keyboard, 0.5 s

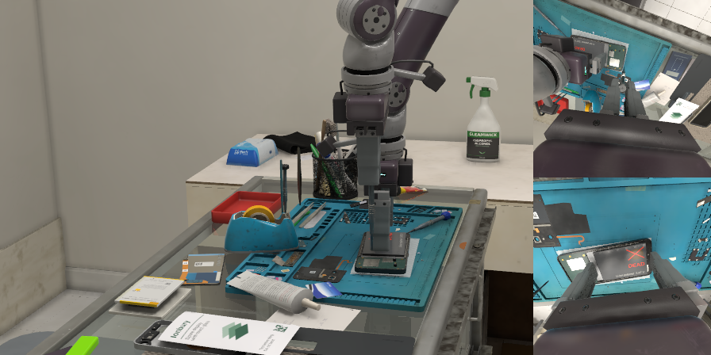R 165 451 1317, 0 100 5, 18 -5 98, 94. L 132 324 1195, 3 99 14, -20 14 -97, 14. Base. Camera 486, -1 26 96, 100 3 0

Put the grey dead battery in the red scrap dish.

R> f3 k1 L> x14
